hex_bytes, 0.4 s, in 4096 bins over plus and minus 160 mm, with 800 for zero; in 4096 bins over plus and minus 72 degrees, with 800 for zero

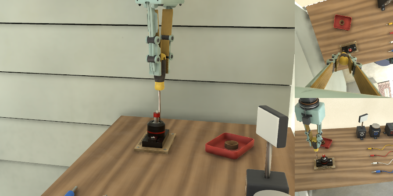R 34 174 1030, 0 100 0, -58 0 -81, 30. Camera 1234, 0 25 97, 100 0 0

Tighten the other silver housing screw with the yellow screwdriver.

7FE8028588008006DDE14
